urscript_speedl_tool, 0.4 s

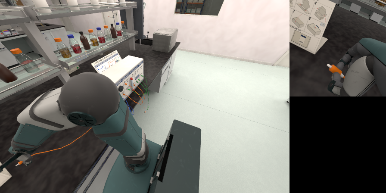R -540 519 96, -20 92 -33, -90 -3 44, 0, tips 18 35 106, 19 56 107, 7 45 63. Base. Head -66 46. Camera 1559, 0 72 70, 100 0 0

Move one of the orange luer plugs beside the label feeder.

speedl(in_tool([0.083, -0.008, 0.181, 0.04, 0.24, 0.00]), a=5)
rq_move(255)
set_thumb([0.000, 0.000, 0.000])
set_index([0.000, 0.000, 0.000])
set_middle([0.000, 0.000, 0.000])
set_base([0.000, 0.000, 0.000])
set_head([0.00, 0.00])
